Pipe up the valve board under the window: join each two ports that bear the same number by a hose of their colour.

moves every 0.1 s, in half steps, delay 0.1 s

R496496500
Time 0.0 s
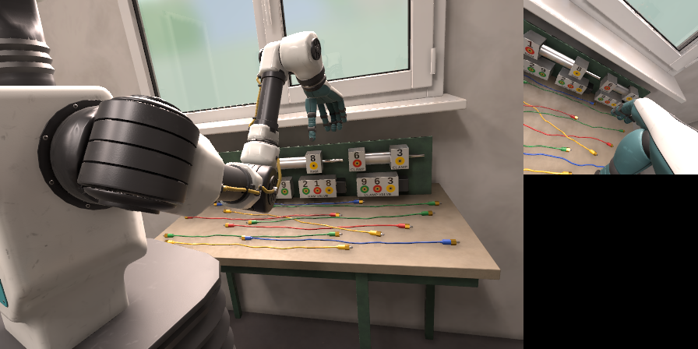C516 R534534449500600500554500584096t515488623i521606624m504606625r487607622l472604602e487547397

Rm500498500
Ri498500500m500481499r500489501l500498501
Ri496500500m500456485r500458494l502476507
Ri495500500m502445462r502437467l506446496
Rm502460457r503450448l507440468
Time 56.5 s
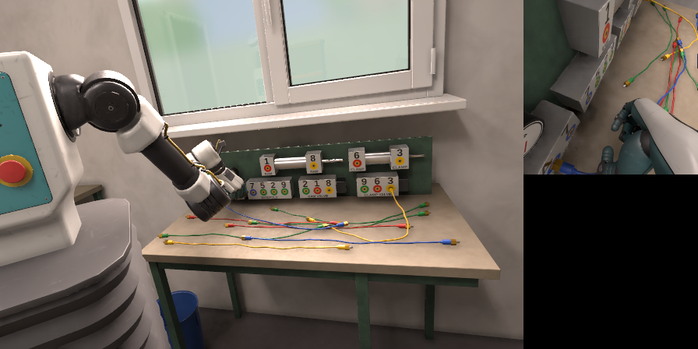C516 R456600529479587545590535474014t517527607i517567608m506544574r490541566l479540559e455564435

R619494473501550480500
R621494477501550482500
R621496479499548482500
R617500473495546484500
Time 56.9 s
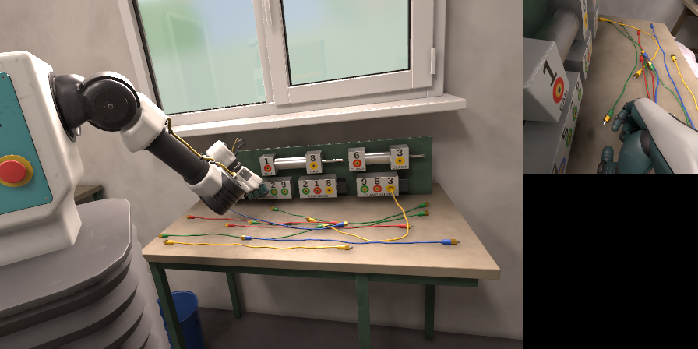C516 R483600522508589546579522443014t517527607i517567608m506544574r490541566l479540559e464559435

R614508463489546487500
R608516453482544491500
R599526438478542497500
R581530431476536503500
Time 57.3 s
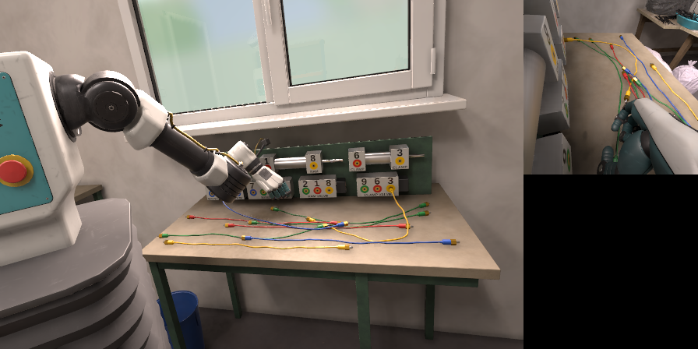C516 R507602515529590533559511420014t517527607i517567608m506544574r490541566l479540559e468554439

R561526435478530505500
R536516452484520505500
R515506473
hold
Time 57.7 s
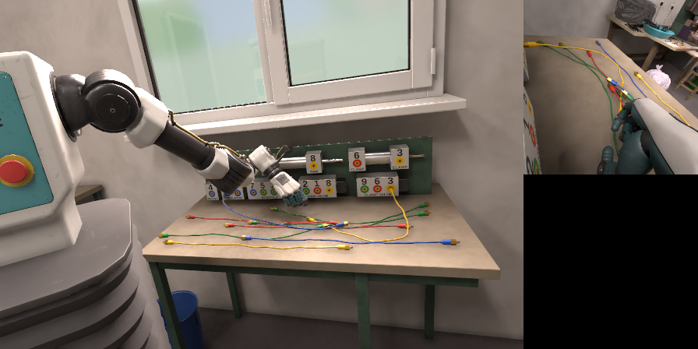C516 R520608503531594514541500409014t517527607i517567608m506544574r490541566l479540559e469550444

hold
hold
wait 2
R496496498
hold
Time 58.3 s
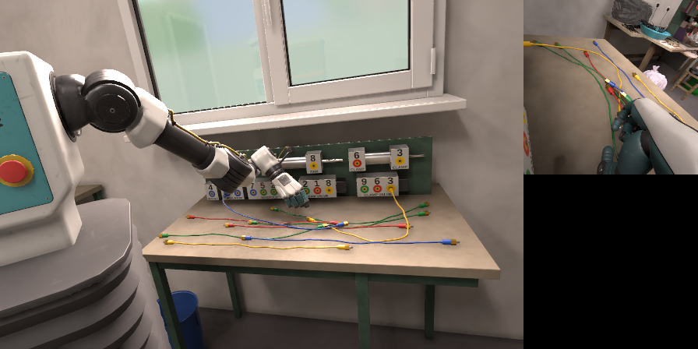C516 R521608501531594513540499408014t517527607i517567608m506544574r490541566l479540559e469550444

hold
hold
B502501498
B508507491
B519515481
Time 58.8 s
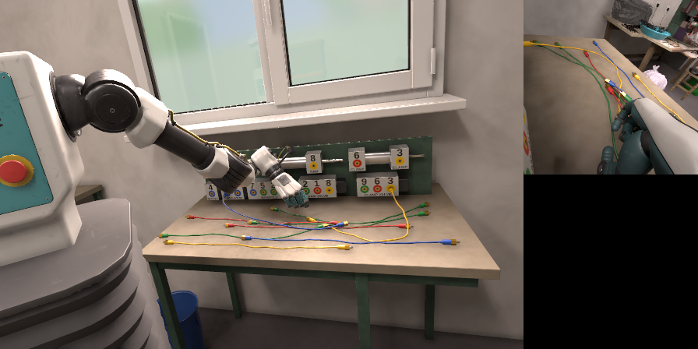C516 R521608502531594513540499408014t517527607i517567608m506544574r490541566l479540559e469550444

B530523470
B539529461
B544534455
B546536452
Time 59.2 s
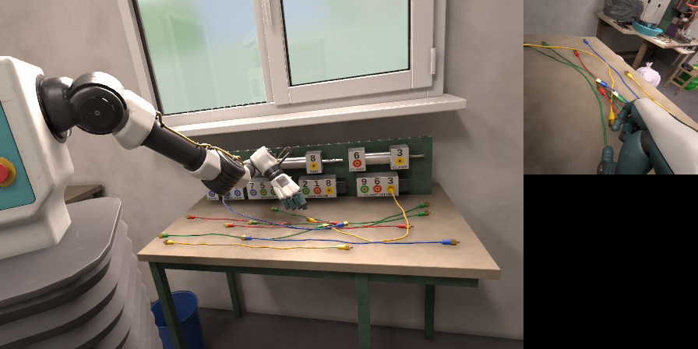C516 R518608497532594510532500405014t517527607i517567608m506544574r490541566l479540559e462550444

B544534454
B539530459
B533525466
B523517476
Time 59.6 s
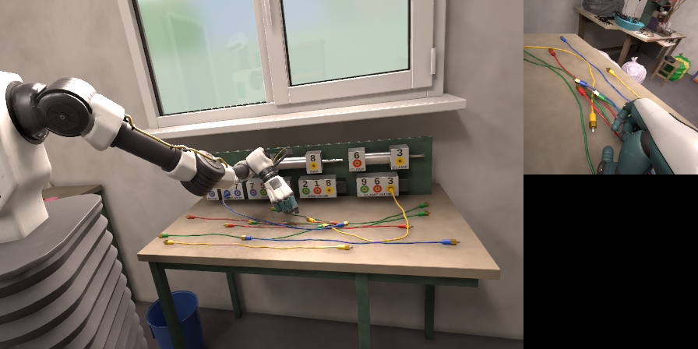C516 R513608491533594506519499402014t517527607i517567608m506544574r490541566l479540559e450550445

B512508488
hold
hold
hold
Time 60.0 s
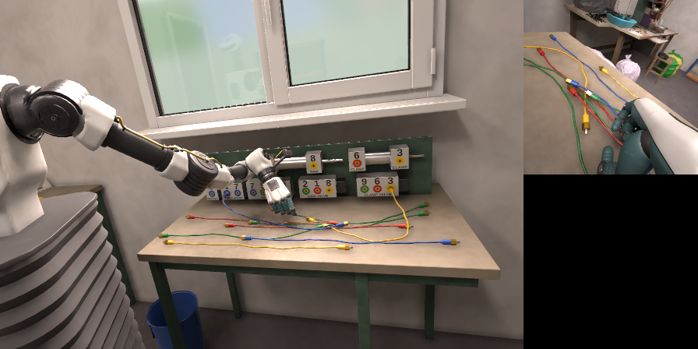C516 R511608489533594504515499401014t517527607i517567608m506544574r490541566l479540559e447550446

hold
hold
hold
hold
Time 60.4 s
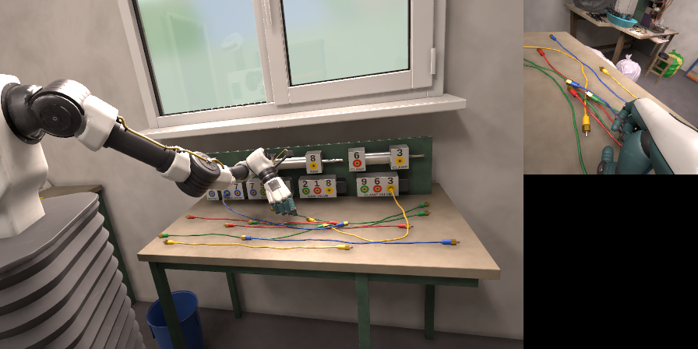C516 R512608489533594505515500401014t517527607i517567608m506544574r490541566l479540559e447550446

hold
R501490482502502498500
R501486472502504498500
R501486474
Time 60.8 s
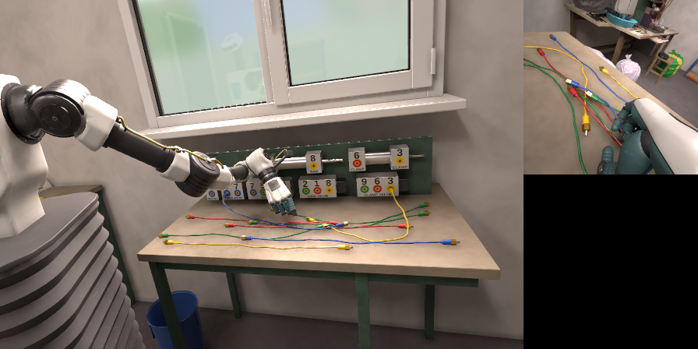C516 R511608489533594505515500401014t517527607i517567608m506544574r490541566l479540559e448550445

R499492488
hold
hold
hold
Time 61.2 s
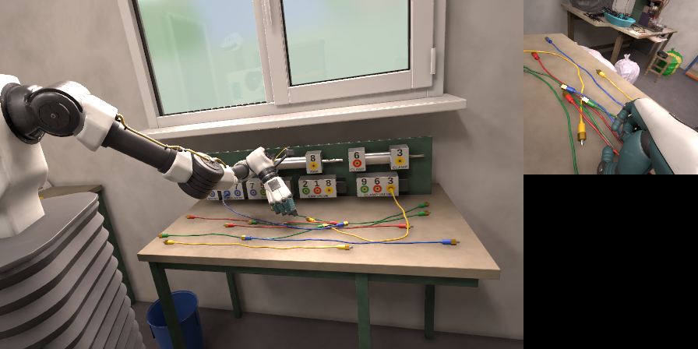C516 R512607485534594505513500401014t517527607i517567608m506544574r490541566l479540559e451550440

R504506492t500502499i500498499
R513516485t501509497i502492497m500500498r500500498l500500499
R519528477t500504499i500497499m500499500r500499500l500499500
R519534477t501509497i501491497m500500498r500500498l500500499
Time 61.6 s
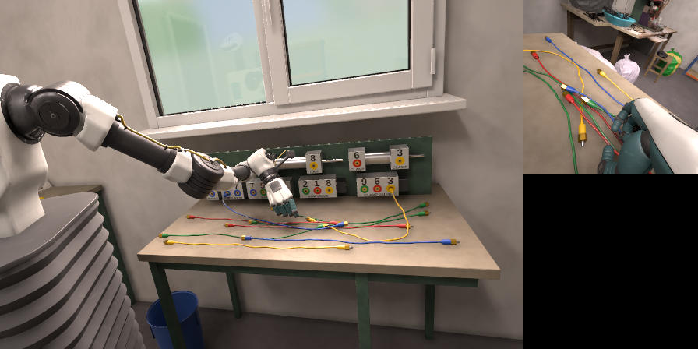C516 R513608484534594504513500401012t517528606i517566607m506544574r490541566l479540559e450550440

R513534483498500500500t500499501i500499501m500500501r500500501l500500501
R506528490t500496502i500503502
R500520496m500500502
R498512498i499503501
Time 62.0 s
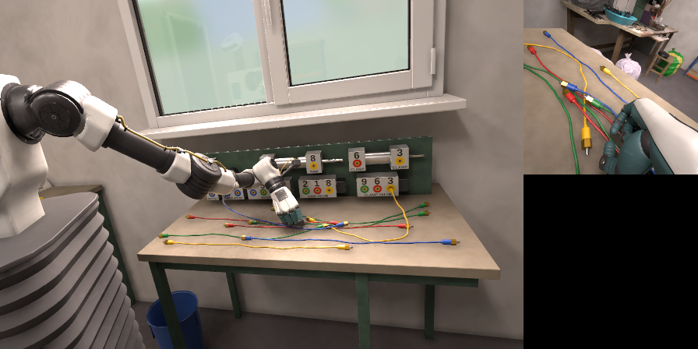C516 R517616481534594504513499401005t518533605i518561607m506543573r490540565l478539559e448551443

R498504498
hold
Ri500501500
hold
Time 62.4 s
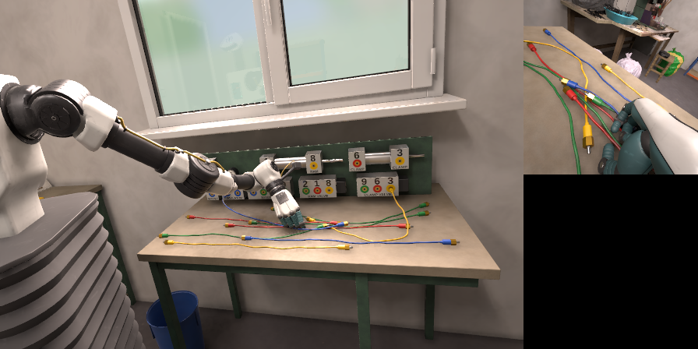C516 R517617481534594504513499401009t518530606i518564607m506543574r490540566l478539559e447551445

Rt500499501i500501501
Rt500504501i500496501
hold
Rt500504500i501495500
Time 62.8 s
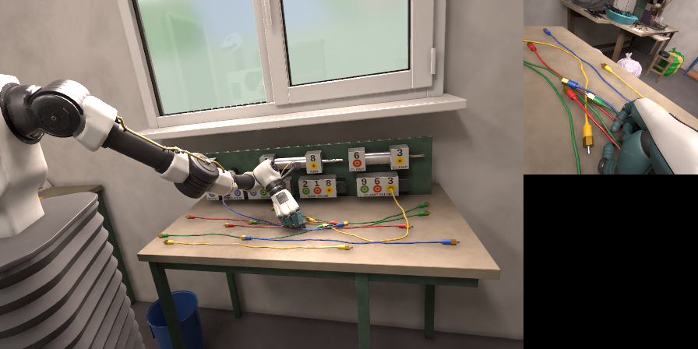C516 R517617481534594504513499401008t518531606i518564608m506543574r490540566l478539559e446551445

Ri501494500
hold
Rt499497500i500495499
Ri500494499
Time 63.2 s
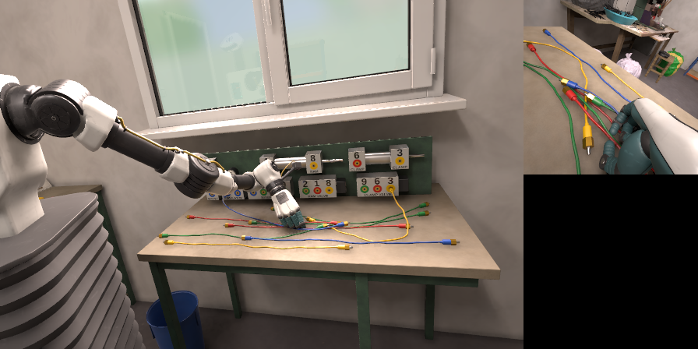C516 R517617481534594503513499401002t518534606i518560608m506543574r490540566l478539559e447551445

Rt500499500i500498499
R494500500502500500500t501505498i501496497m500500498r500500499l501500499
Rt501509497i502493496m500500497r500500497l501500497
Rt501509496i502491495m500500497
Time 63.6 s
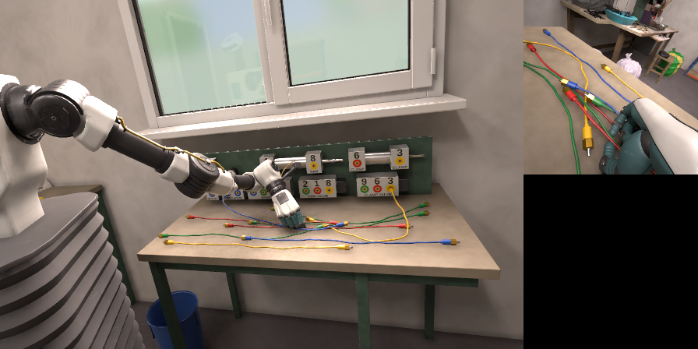C516 R517617481534594504513499401002t518533606i519557607m507543574r490540566l479539559e447551445

Ri501492496m500500497r500500497l501500497
Rt500499501i499500500m500500503r500500503l500500503
Rt500503500i500497499m500500501r500500501l500500502
Rt500500501i500500501m500500503r500500503l500500503
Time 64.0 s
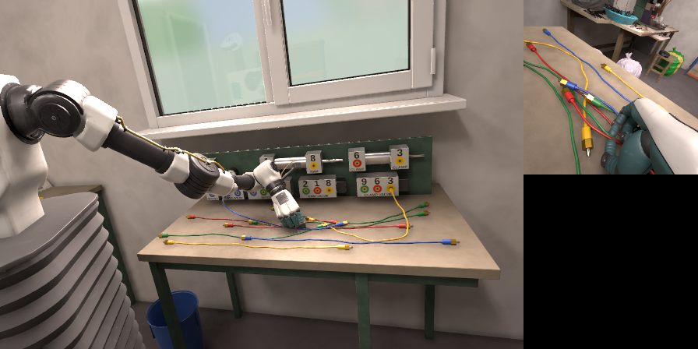C516 R517617481534594504513499401000t518536605i519555607m507543571r490540563l479539557e447551445

R496496498500500500500t501504499i501496498m500500499r500500499l500500499
Rt501508497i501492496m500500497r500500497l500500497
R498496498t501509496i502491495r500500497l501500497
Ri502492496m500500497r500500497l501501498
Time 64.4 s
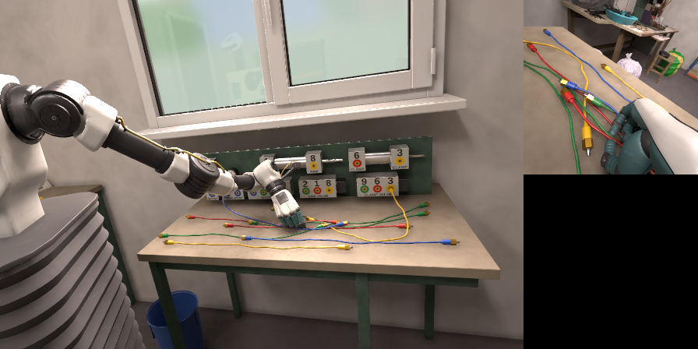C516 R517617481534594504513499401000t518536605i519556607m507543572r490540565l479539558e447551445

Rm500500497r500500497l501501498
Rt500498501i498501501m500500499r500500499l500500499
Rt500502500i499498499m500500505r500500504l500499504
Rt501506498i500494497m500500503r500501502l500500502
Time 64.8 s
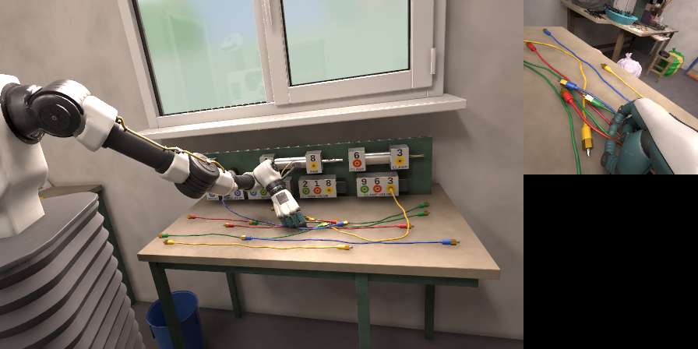C516 R517617481534594504513499401000t518537605i520555608m507544568r490540560l479540555e447551445

Rt501509496i501491495m500501498r500501499l500501499
Rt501509496m500500497l501500498
Rm500500497r500500497l500500498
Rt500501500i500499500m499500505r500499505l500499504
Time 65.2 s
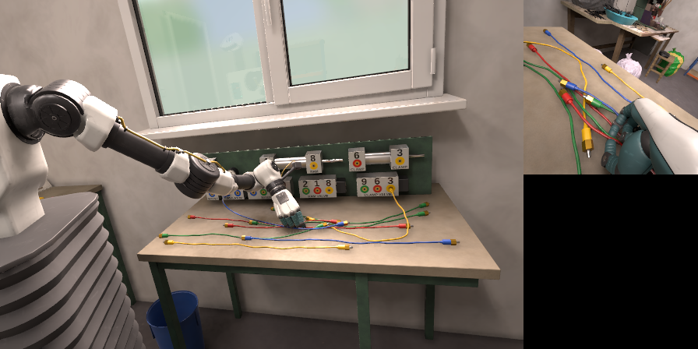C516 R517617481534594504513499401000t517537605i519555607m507544569r490541562l479540556e447551445

Rt501504498i501495498m500500504r500500503l500500503
Rt501508496i501492495m500501500r499501500l500501500
Rt502509496i502491495m500500497r500500497l501500497
Rm500500497r500500497l501500498
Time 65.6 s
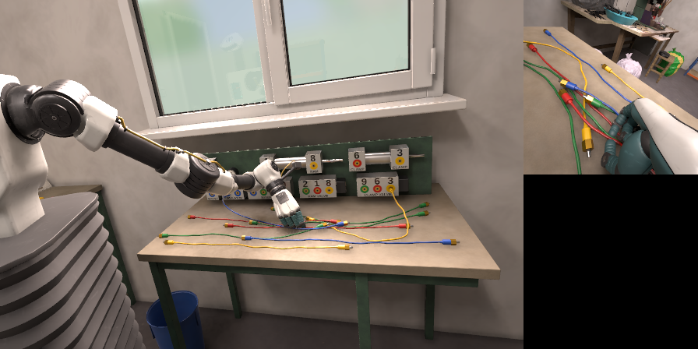C516 R517617481534594504513499401000t517537606i519555608m507544571r490541563l479540558e447551445

Rm500500497r500500497l500501498
Rt501509496m500500497l500500498
Rm500500497r500500497l500500498
Rm500500497r500501497l500501498
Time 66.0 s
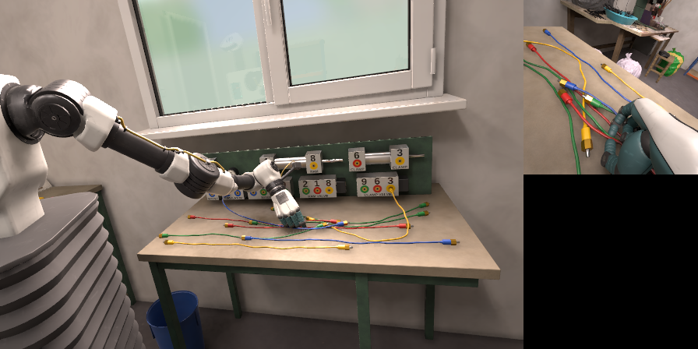C516 R517617481534594504513499401000t518537606i520555608m506544567r490541560l479540554e447551445

Rm500500497l500501498
R498488498m500501498l500501498
R498478498r499501499
R498466500m500501499
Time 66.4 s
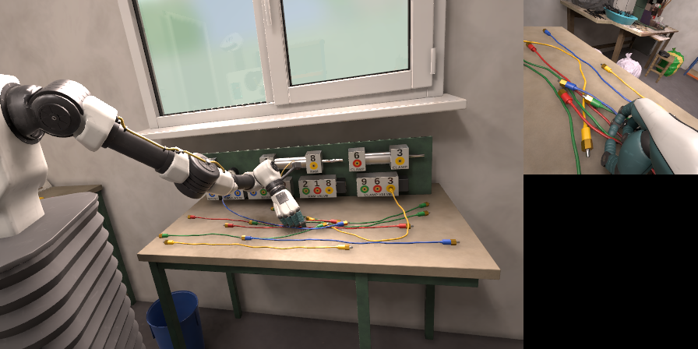C516 R517617481534594504513499401000t518537606i520555608m506544563r490541557l478541552e447551445

R498456500t500499501i499500500m500500502r500500501l500500501
R500450508500494500500t500503499i499497498m500499510r500498509l501498508
R501454514500486500500t501507497i501493496m500499507r500499506l501498505
R503466526500478500500t501510495i502490494m500500501r500501501l501500501
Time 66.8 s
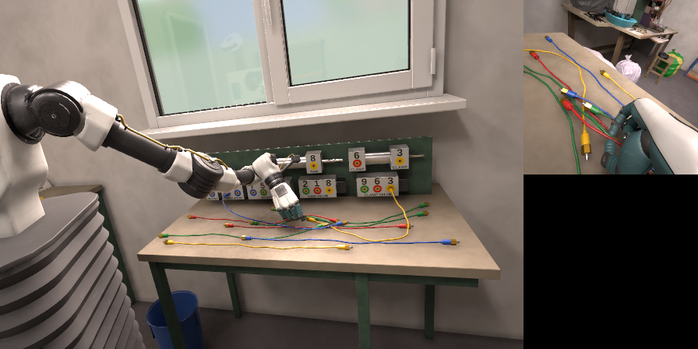C516 R517610482534594504514499401000t517537606i519556608m506544566r490541559l478541554e451549441

R505480534500470500500m500500497r500500497
R506492540502464500500m500500497r500500497l500500498
R506496540502462500500m500500497r500501497l500500498
R506498538502462500500m500500497r500501497l500501498
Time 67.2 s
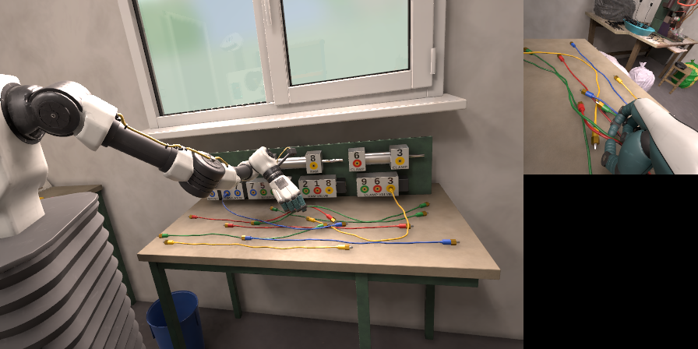C516 R518606488532594510532499405000t517538606i520555608m506544567r490541560l479540555e452549440

R504498540500462500500m500500497l500501498
R504506536500466498500m500501498r500501498l500501498
R505518532502472498500m500501498
R503526522502482500500
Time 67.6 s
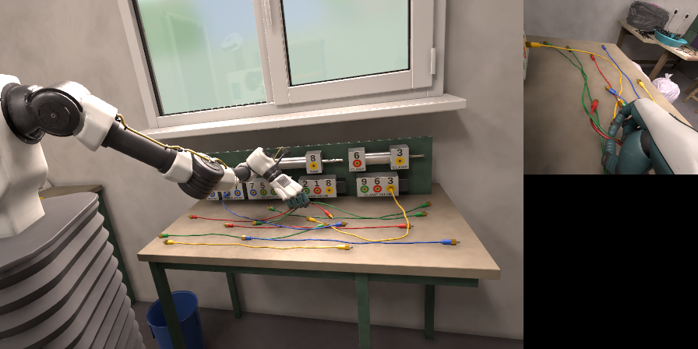C516 R520607497529594518555500416000t517538606i520555608m507544564r490542557l478541552e450550440

R501530514
R500526506
R498520502
R498510500
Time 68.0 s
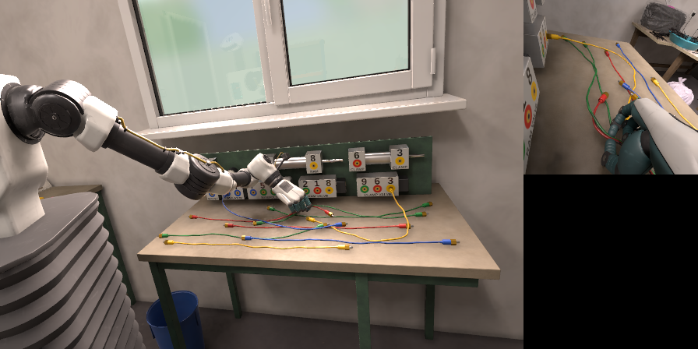C516 R521613500527594521561500421000t517538606i520555608m507545563r490543556l478542551e446551445

hold
hold
hold
hold
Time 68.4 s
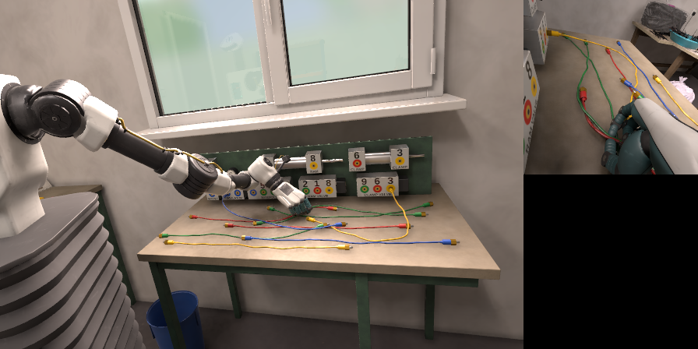C516 R521615501527594521561500421000t517538606i520555608m507545563r490543556l478542551e445551446

hold
R498494496
hold
hold
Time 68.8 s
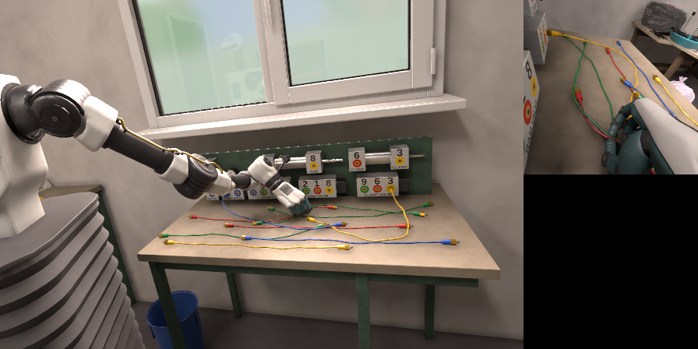C516 R521615501527594521561500421000t517538606i520555608m507545563r490543556l478542551e445551446

R498484496502504500500
R498470496504510502500
R498456496506514504500
R496450496508518506500
